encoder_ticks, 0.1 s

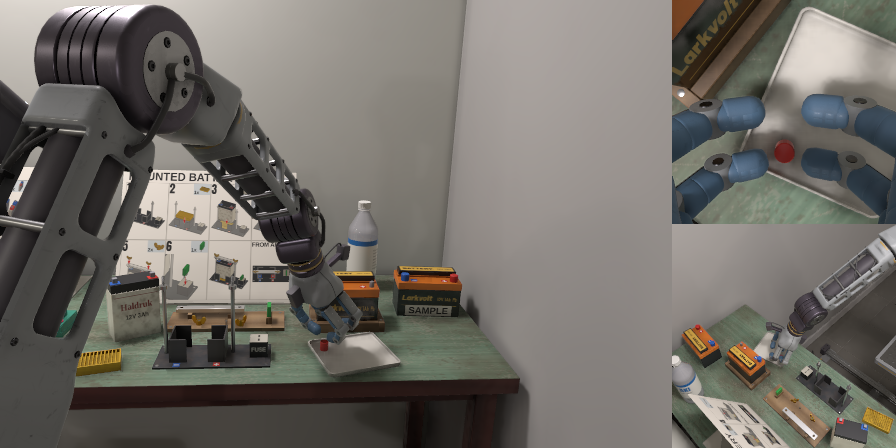R joints -62 27 101 -18 29 126, 661 553 35, 33 28 -90, 65 -76 0, 20, tips 18 -18 130, 18 18 131, -18 18 130, -18 -18 131. Torso joints 213. Camera 565 -303 454, 11 96 -25, 99 -10 4
1346,2352,3200,1839,2380,3477,20,18,-18,130,18,18,131,-18,18,130,-18,-18,131,213

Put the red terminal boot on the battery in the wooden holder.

1346,2358,3200,1836,2375,3480,20,18,-18,130,18,17,131,-18,19,130,-18,-17,130,213
